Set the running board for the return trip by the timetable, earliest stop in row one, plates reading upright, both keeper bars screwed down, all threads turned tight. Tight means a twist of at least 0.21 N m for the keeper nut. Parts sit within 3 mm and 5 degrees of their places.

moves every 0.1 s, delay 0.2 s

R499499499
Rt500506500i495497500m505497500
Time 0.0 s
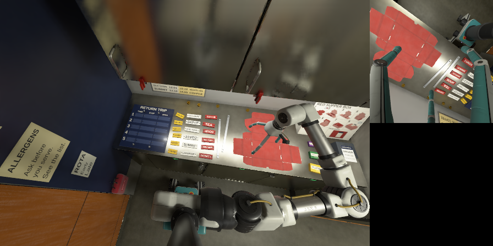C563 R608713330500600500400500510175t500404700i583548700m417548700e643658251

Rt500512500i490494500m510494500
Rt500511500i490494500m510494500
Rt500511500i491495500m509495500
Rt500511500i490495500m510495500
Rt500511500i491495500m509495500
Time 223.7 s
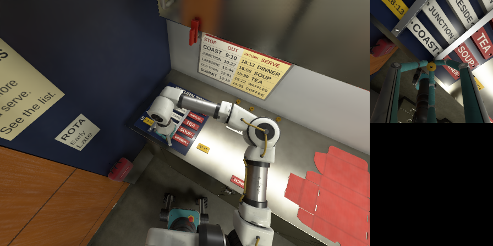C563 R476694324500600500593500464021t500483699i515507699m486510699e562619300

hold
hold
R499499498500512499500t500513496i480496494m515487493
R498499498500524499500t500522492i469490488m526480487
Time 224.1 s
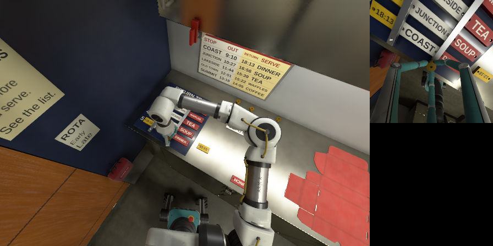C563 R476694324499600500590500455021t500483699i515507699m486510699e562618299

R498499499500530500500t500527489i463487483m533477483
R498499499500530500500i463487483m533476482
R498499499500526500500i462487483
R498499499500522500500i462488483m532474482
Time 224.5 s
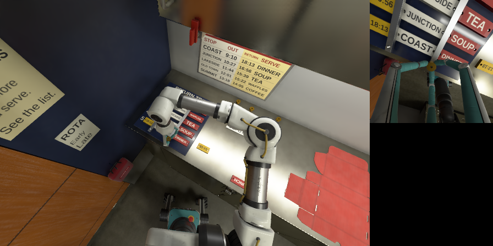C563 R476694324500600500576500435020t500484698i515507699m486510699e561617299

R498499499500518500500i461489483
R499499499500516500500
R499499499500513500500i460491483m531471482
R499499498500511500500
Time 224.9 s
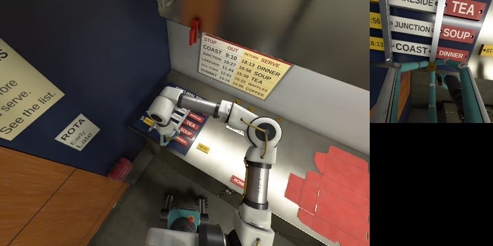C563 R475694324500600500557500418019t500485697i515505699m487512699e560616299

R498499498500510500500t501524491i459493483m530470482
R498499498500509500500
R498499498500508500500t501524491i459494483m530469482
R498499498501508500500e499496498
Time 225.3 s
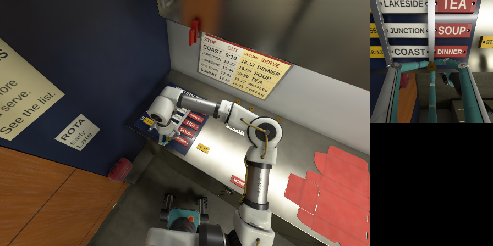C563 R475694324500600499545500411019t500485698i515505699m487512699e560615298

R498499499501508500500t501524491i459495483m529468482
R498499499500508500500
R498499499500508500500t501524491i458496483m528468482
R498499499500508500500
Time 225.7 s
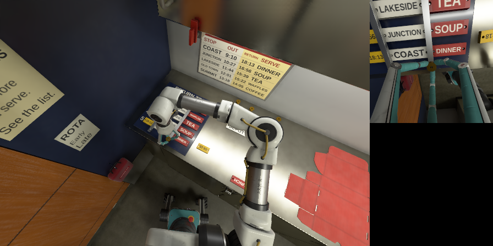C563 R475694324500600500538500407019t500485697i515506699m487512699e560613297

R498499498500508500500t501524491i458497483m528467482
R498499498500508500500t501524491i457498482m528466481
R498499498500508500500
R498499498500508500500
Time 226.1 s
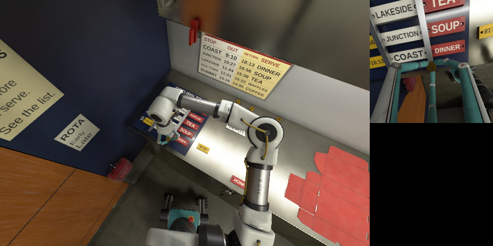C563 R475694324500600500529500404019t500485698i515506699m487512699e560613297

R498499498500508500500t501524491i457499482m528466481
R498499499500508500500
R498499499501508500500
R498499498501508500500t501524491i456500482m527465481
